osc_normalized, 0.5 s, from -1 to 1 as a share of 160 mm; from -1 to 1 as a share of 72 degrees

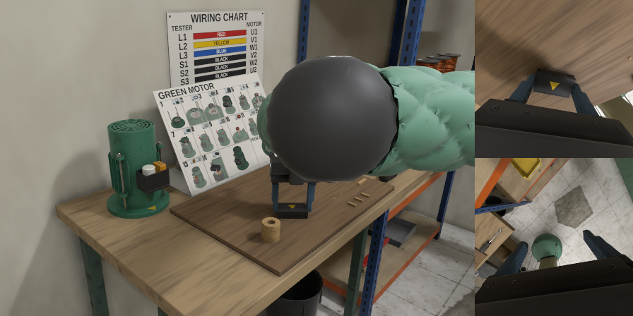R 686 -277 1133, 0 0 -100, 0 -100 0, 110. L 447 595 835, 0 0 -100, -28 -96 0, 70. Base. Camera -301 958 1296, 89 -27 -38, -29 -96 0

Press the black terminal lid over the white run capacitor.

[0.000, 0.000, 0.000, 0.000, 0.000, 0.000, -1.00, 0.093, 0.264, 0.272, 0.000, 0.001, 0.081, -0.09, 0.000, 0.000, 0.000]
